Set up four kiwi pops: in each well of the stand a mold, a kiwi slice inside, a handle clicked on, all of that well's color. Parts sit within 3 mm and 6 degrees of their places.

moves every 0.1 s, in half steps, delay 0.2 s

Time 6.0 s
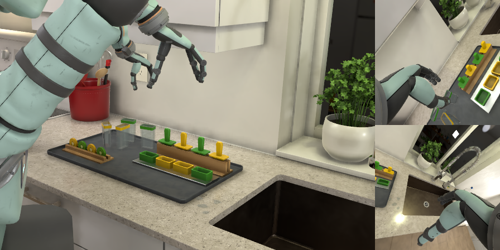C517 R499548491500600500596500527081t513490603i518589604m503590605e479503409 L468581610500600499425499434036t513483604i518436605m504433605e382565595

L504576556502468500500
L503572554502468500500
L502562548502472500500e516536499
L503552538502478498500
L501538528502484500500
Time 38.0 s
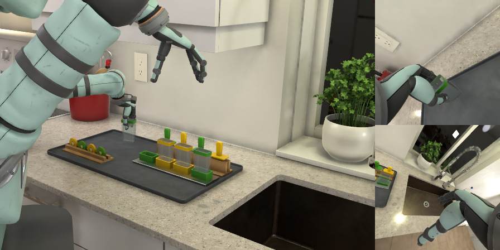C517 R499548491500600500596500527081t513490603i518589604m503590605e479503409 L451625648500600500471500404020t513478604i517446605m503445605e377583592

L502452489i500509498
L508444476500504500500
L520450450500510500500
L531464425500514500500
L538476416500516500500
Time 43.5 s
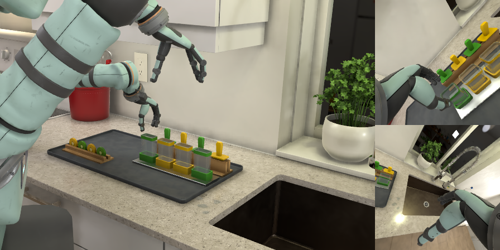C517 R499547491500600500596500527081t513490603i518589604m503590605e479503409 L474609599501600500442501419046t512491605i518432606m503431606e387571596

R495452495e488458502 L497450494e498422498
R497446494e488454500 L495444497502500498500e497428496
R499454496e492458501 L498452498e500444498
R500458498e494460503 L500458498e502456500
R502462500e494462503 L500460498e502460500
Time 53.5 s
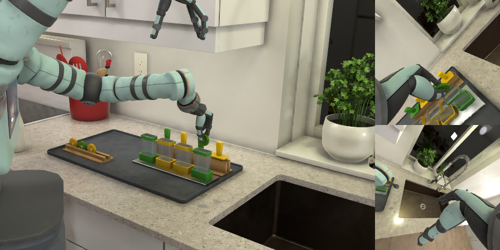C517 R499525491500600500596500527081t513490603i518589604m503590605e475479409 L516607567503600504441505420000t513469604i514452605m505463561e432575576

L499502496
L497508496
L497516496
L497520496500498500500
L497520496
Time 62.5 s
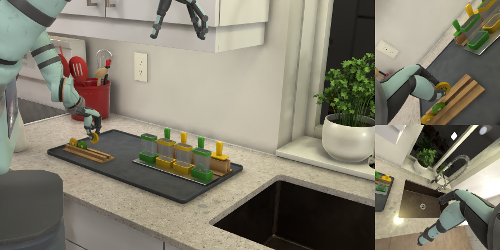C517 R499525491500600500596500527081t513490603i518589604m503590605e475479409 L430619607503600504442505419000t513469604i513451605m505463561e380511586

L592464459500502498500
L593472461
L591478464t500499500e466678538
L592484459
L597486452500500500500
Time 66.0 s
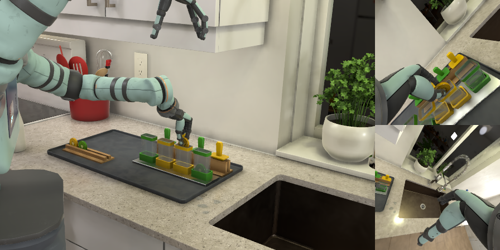C517 R499525491500600500596500527081t513490603i518589604m503590605e475479409 L502614578503600503441505419000t513469605i513451606m505463561e416574584

hold
hold
Lt500502500i500498500
hold
Lt500502500i500499500
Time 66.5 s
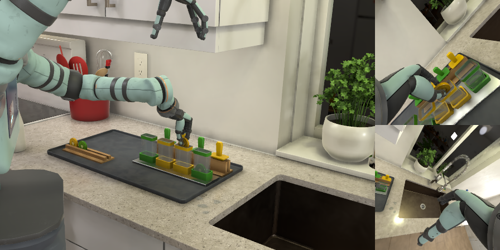C517 R499525491500600500596500527081t513490603i518589604m503590605e475479409 L502614578503600503441505419001t513470604i513450605m505463561e416574584

hold
hold
hold
hold
hold
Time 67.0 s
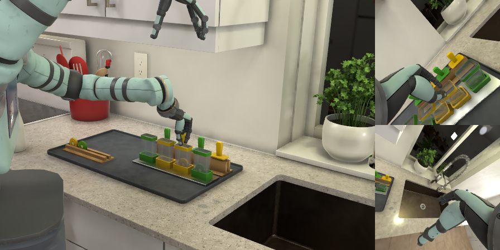C517 R499525491500600500596500527081t513490603i518589604m503590605e475479409 L502614578503600503441505419003t513472604i513449605m505463561e416574584

hold
Lt501500500
hold
Lt501503500i500498500
Lt500508500i499494500m500500501
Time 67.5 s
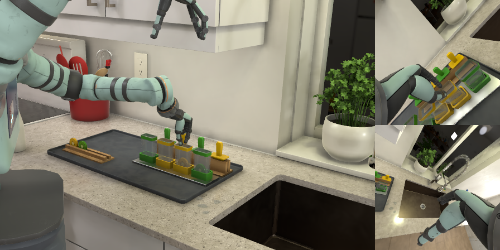C517 R499525491500600500596500527081t513490603i518589604m503590605e475479409 L502614578503600503441505419003t513472604i513449605m505463561e416574584

hold
Lt499504500
Lm500500501
L500494498
L500492498
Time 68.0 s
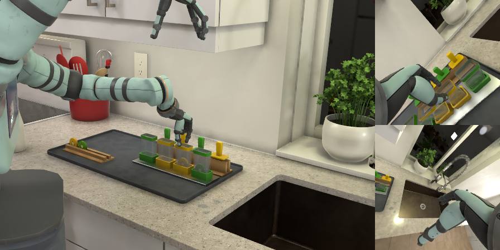C517 R499525491500600500596500527081t513490603i518589604m503590605e475479409 L502614578503600503441505419012t513478604i513444605m505463562e416574584

L494480499
L484470503
L464468513
L443474522
L423484534
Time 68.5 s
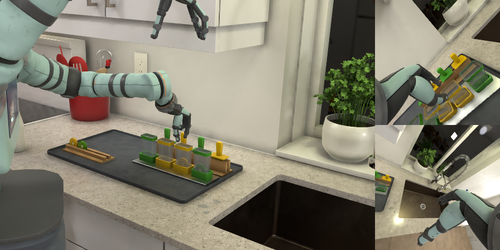C517 R499525491500600500596500527081t513490603i518589604m503590605e475479409 L498609579503600503441505419012t512478604i513443605m505463562e413571587

L408496543
L402504546
L402508544
L402512542500498502500
L404516543
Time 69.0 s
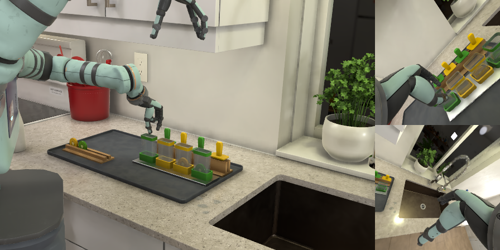C517 R499525491500600500596500527081t513490603i518589604m503590605e475479409 L473609591504600503441505420012t512478604i513443605m505463562e386558593

L404518543e438388493
L404518543502498500500
L404518543
L405520539e561350467
L405522537498500502500
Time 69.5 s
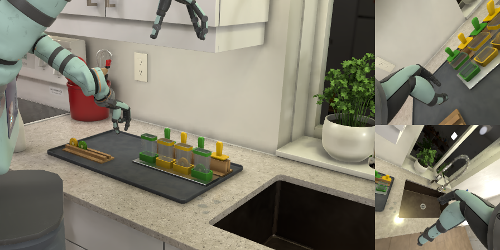C517 R498525491500600500596500527081t513490603i518589604m503590605e475479409 L447615604504600505442506419012t512478604i513443605m505463562e375524590

L402516544
L400516546
L400516544500500502500
L411514538
L428510529e474506501
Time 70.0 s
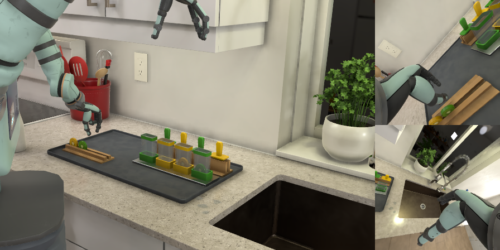C517 R499525491500600500596500527081t513490603i518589604m503590605e475479409 L420621617503600504442505419012t512478604i513443605m505463562e379510586

L449504519e474508501
L466500512e478506500
L479500506500498502500e486506500
L490500502e492504499
hold
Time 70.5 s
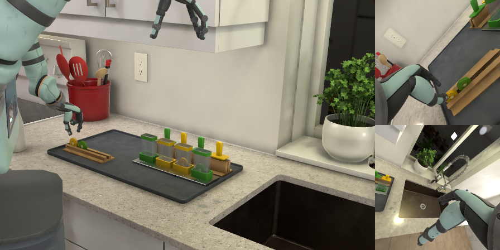C517 R499525491500600500596500527081t513490603i518589604m503590605e475479408 L407623622503600504442504418012t512478604i513443605m505463562e374511585

hold
hold
hold
L500508498t500498500i500502500
L498522498t500495500i500505500
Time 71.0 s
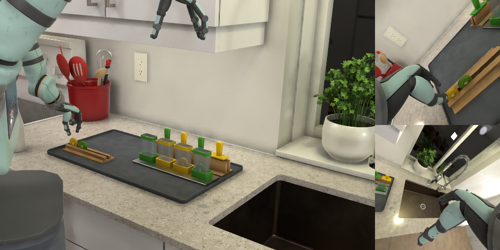C517 R499525491500600500596500527081t513490603i518589604m503590605e475479409 L407623623502600504443504418012t512478604i513443605m505463562e373512585

L498528498t500495500
L500530498t500496500i500505500
L500522498t500496500i501505500
L498512498t500496500i501505500
L497504496t500496500
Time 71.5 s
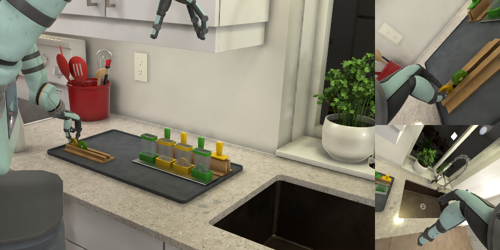C517 R499525491500600500596500527081t513490603i518589604m503590605e475479409 L407631623502600503442504418004t513473604i513450606m505463562e373519588

L499500496t500499500
Lm500500499
Lt500499499i500503499
hold
Lm500500499
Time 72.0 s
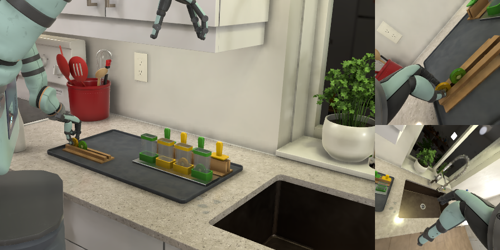C517 R499525491500600500596500527081t513490603i518589604m503590605e475479408 L407632623502600504443504418000t513471605i514453606m505463562e373520589

Li500501500
hold
L500494498
L500480498
L497464496t500499500
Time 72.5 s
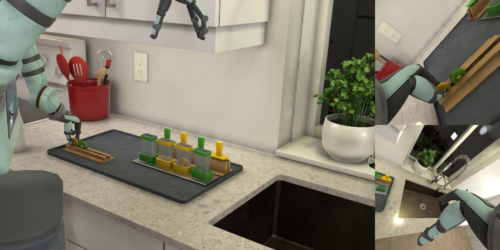C517 R499525491500600500596500527081t513490603i518589604m503590605e475479409 L407632623502600504442504418000t513471604i513453606m505463561e373520589

L497446496
L503432495
L528432485e493452473
L554440474e492464479
L575454466500502498500
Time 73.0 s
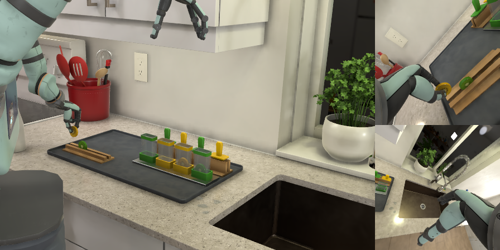C517 R499525491500600500596500527081t513490603i518589604m503590605e475479409 L409618622502600504443504418000t513471604i513453606m505463561e373508583

L589470462
L592480459
L592480457
L592482457
L592484457
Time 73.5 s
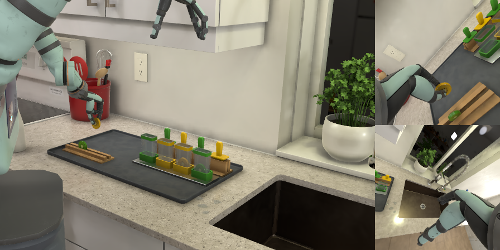C517 R499525491500600500596500527081t513490603i518589604m503590605e475479409 L433610612502600504442505419000t513471604i513453606m505463561e377506583

L592484455
L592484457500502498500
L592488459
L592490457
L592492457
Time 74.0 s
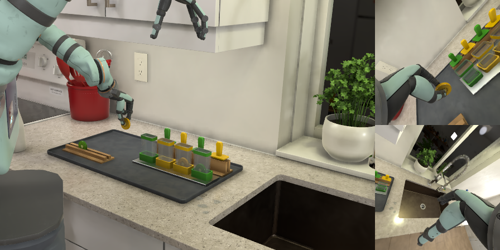C517 R499525491500600500596500527081t513490603i518589604m503590605e475479409 L460606600503600503441504419000t513471604i513453606m505463561e378532593

L592496457
L580498459
L565500466502502500500
L544502476
L528502485
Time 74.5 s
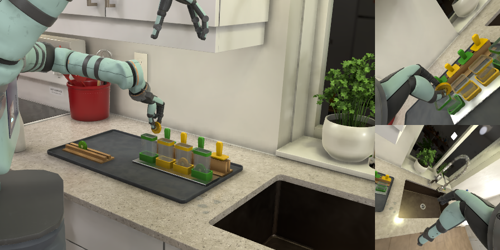C517 R499525491500600500596500527081t513490603i518589604m503590605e475479409 L483606590502600504441504420000t513471604i513453606m505463561e397558594

L513500492
L503498495
hold
hold
L499496496
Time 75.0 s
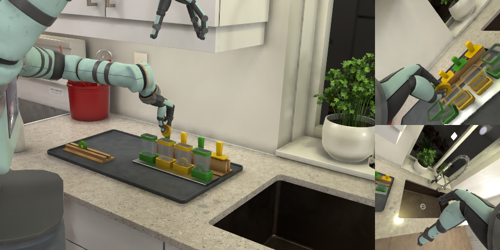C517 R499525491500600500596500527081t513490603i518589604m503590605e475479409 L488607588503600504440505420000t513471604i513453606m505463561e401561593

hold
hold
hold
L498502498
L498510500
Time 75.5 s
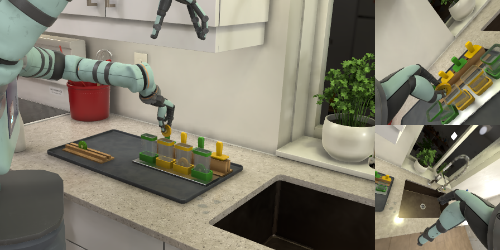C517 R499525491500600500596500527081t513490603i518589604m503590605e475479409 L488607588503600504440505420000t513471604i513453606m505463561e401561592

L500518498
L499520496
L500518498
L498514498
L498506498
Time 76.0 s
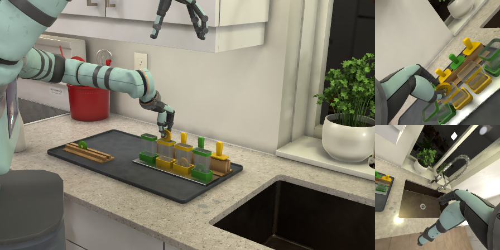C517 R499525491500600500596500527081t513490603i518589604m503590605e475479409 L488612588503600504440505420000t513471604i513453606m505463561e401564592

hold
L499498496
hold
hold
hold
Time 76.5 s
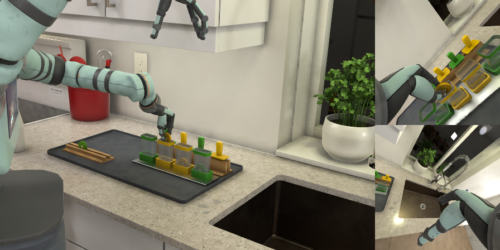C517 R499525491500600500596500527081t513490603i518589604m503590605e475479409 L488614588503600504440505420000t512471604i513453606m505463561e401565592

Lt500499500
L498496498t500501500i500499500
hold
hold
hold
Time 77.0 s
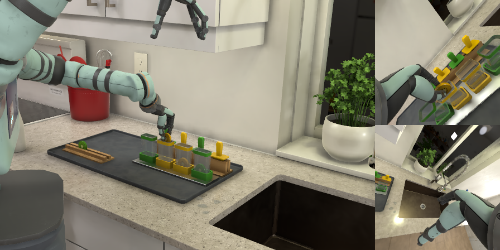C517 R499525491500600500596500527081t513490603i518589604m503590605e475479409 L488614588503600504440505420001t512471604i513453606m505463561e401565592

hold
hold
hold
hold
hold
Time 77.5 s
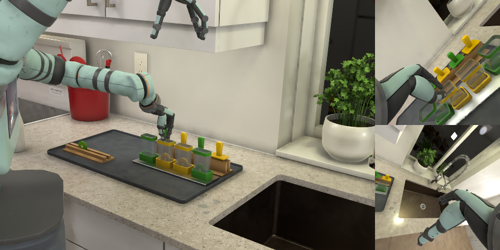C517 R499525491500600500596500527081t513490603i518589604m503590605e475479409 L488614588503600504440505420001t512472604i513452606m505463561e401565592

hold
hold
hold
hold
Lt500506500i499494500
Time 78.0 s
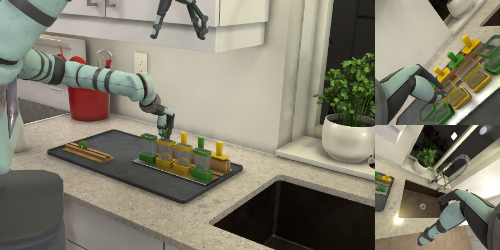C517 R499525491500600500596500527081t513490603i518589604m503590605e475479409 L488614588503600504440505420001t512472604i513452606m505463561e401565592

Lt500508500i499491500m500500501
hold
hold
Lt501500500
hold
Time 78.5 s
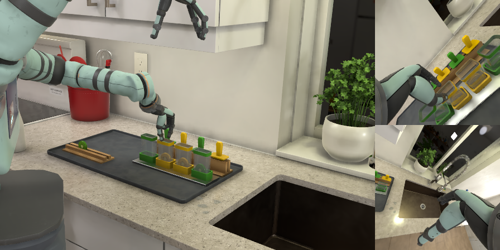C517 R499525491500600500596500527081t513490603i518589604m503590605e475479409 L488614588503600504440505420012t512479604i513445606m505463562e401565592

hold
L497494496
L495486497
L492474499500498500500
L475470508
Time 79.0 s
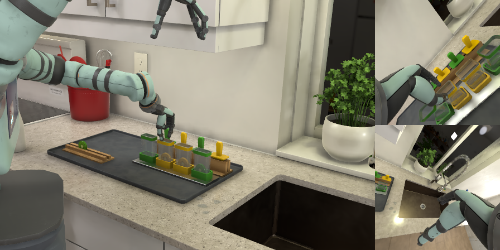C517 R499525491500600500596500527081t513490603i518589604m503590605e475479409 L487613588503600504440505420012t513478604i513444606m505463562e401564592

L452478517
L429490525
L412500530
L404506533
L403510535500498500500
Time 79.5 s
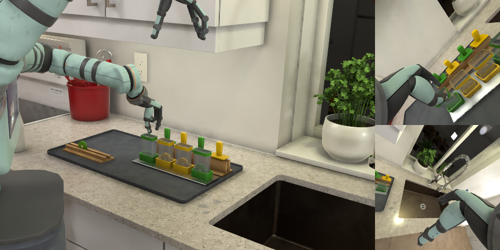C517 R499525491500600500596500527081t513490603i518589604m503590605e475479409 L473609594503600504441505419012t513478604i513444606m505463562e386552594

L405514535
L408516532
L408518532
L406520533
L406522531
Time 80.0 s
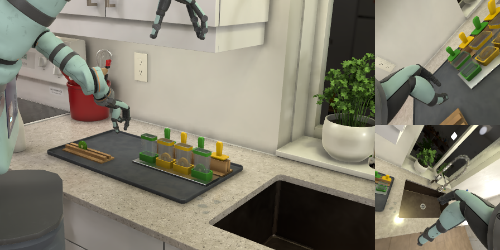C517 R499525491500600500596500527081t513490603i518589604m503590605e475479409 L446614605503600504442505419012t513478604i513444606m505463562e376522590

L404522531
L412520530500498500500
L426518527
L443514520
L459508511
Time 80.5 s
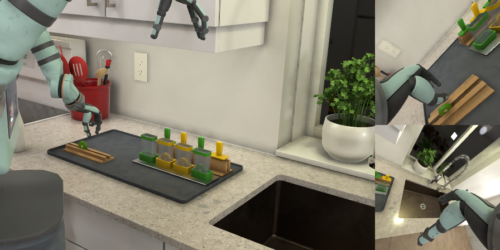C517 R499525491500600500596500527081t513490603i518589604m503590605e475479409 L424621613503600504442505418012t513478604i513444606m505463562e378512586

L474504505
L488500502
hold
hold
hold
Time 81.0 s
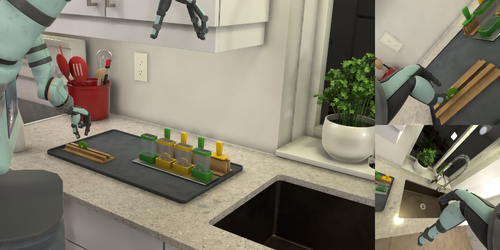C517 R499525491500600500596500527081t513490603i518589604m503590605e475479409 L416623616503600504442505418012t513478604i513444606m505463562e377512586

hold
L499510496t500496500i501506500
L499522496
L500528498t500496500i501506499
L500530498t499496500i500506499
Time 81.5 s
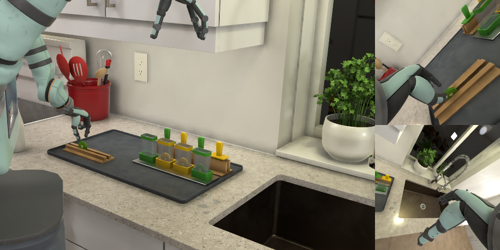C517 R499525491500600500596500527081t513490603i518589604m503590605e475479409 L416625616503600504442505418009t513476604i513446606m505463562e377513587

L498522498i500504500
L497512496t500497500
L499504496t500496500
L499500496t500499500i500502500
hold
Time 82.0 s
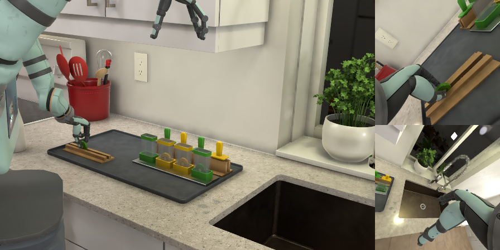C517 R499525491500600500596500527081t513490603i518589604m503590605e475479409 L416632616503600504442505418001t513471604i513453606m505463562e374521589

Li500503499m500500499
Lt500499499
hold
hold
hold
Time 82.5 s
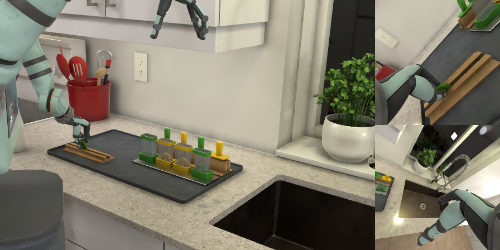C517 R499525491500600500596500527081t513490603i518589604m503590605e475479409 L416632616503600504442505418000t512471604i514454605m505463561e374522589

L500480498
L502460498t501498500
L507444495
L519436491
L549438481
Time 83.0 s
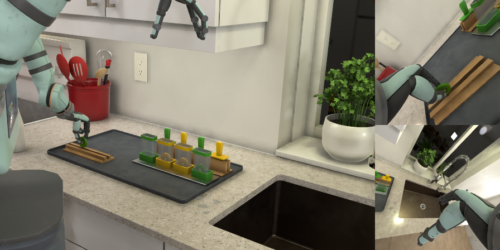C517 R499525491500600500596500527081t513490603i518589604m503590605e475479409 L417625616503600504442505418000t513471604i514454605m505463561e376514587

L579446474
L592458470
L594468469500502500500e519510507
L581478474
L567482478
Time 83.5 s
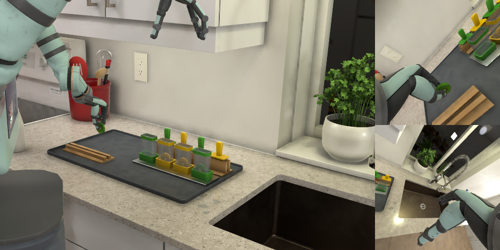C517 R499525491500600500596500527081t513490603i518589604m503590605e475479409 L435613610503600504442505419000t513471604i514454605m505463561e381507585

L563484479
L560484481e427658537
L560484483e458668526
L574488471
L576490470500502500500
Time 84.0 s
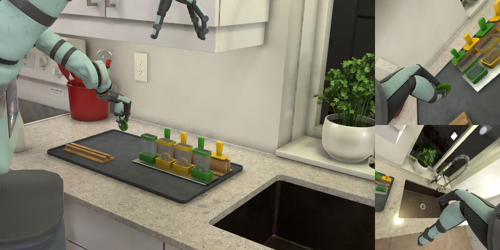C517 R499525491500600500596500527081t513490603i518589604m503590605e475479409 L454609605502600504442505419000t513471604i514454605m505463561e373529591

L573490475
L555492480
L536494486
L517494491
L503494495
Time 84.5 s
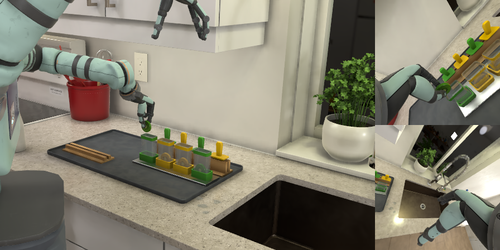C517 R499525491500600500596500527081t513490603i518589604m503590605e475480408 L472608599502600503441504419000t513471604i514454605m505463561e383555594

L500496498
hold
hold
hold
hold
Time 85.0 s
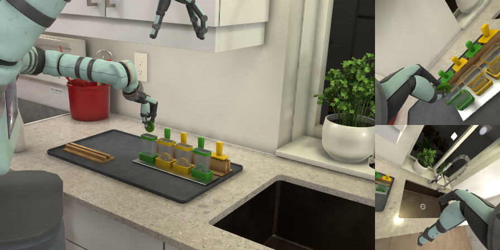C517 R499525491500600500596500527081t513490603i518589604m503590605e475479409 L474608598502600504441504419000t513471604i514454605m505463561e386558594

L497496496
hold
hold
L496502499
L496510501
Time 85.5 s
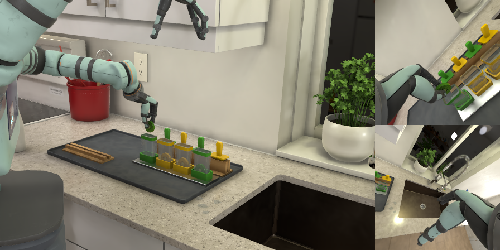C517 R499525491500600500596500527081t513490603i518589604m503590605e475479409 L474608598503600504441504419000t513471604i514454605m505463561e386558594

L498516498500498500500
L498520498
L498518498
L499512496
L499504496
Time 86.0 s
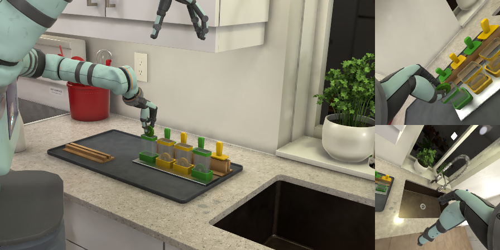C517 R499525491500600500596500527081t513490603i518589604m503590605e475479409 L474612599502600503442504419000t513471604i514454605m505463561e386560593

L498500498
hold
hold
hold
Lt499499500i500501500
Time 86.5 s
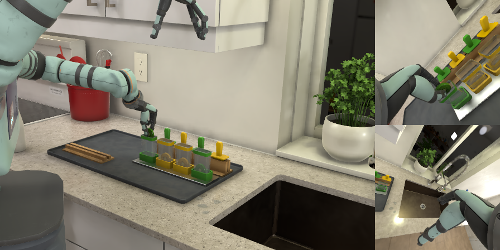C517 R499525491500600500596500527081t513490603i518589604m503590605e475479409 L474614599502600504442504419000t513471604i514454605m505463561e386561593

Lt500501500i500501500
Li500499500
hold
hold
hold
